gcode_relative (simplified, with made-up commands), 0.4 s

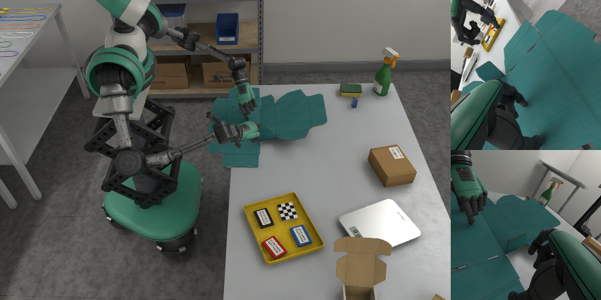R 504 -206 843, 7 32 -94, 77 59 26, 43, tips 15 3 123, 16 80 111, 6 43 75, -10 40 66, -21 39 60. L 494 44 768, 23 1 -97, -9 100 -1, 35, tips 15 -12 124, 15 -80 126, 6 -43 75, -10 -40 66, -21 -39 59. Base. Camera 534 -1372 1917, -8 71 -70, 100 5 -6

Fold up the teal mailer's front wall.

T1 G91 G1 X-85.5 Y-8.4 Z8.0 A1.3 B-3.8 C7.3 S20.3
T1 M100 (thumb) 0.1 11.3 -4.7
T1 M100 (index) 0.8 -6.7 -3.3
T1 M100 (middle) 0.0 0.0 -1.9
T1 M100 (ring) 0.0 0.5 -1.0
T1 M100 (little) 0.1 0.5 -1.5
T2 G91 G1 X0.0 Y0.0 Z0.0 A0.0 B0.0 C0.0 S19.4
T2 M100 (thumb) -0.9 -1.1 -0.2
T2 M100 (index) -0.6 -0.9 -1.3
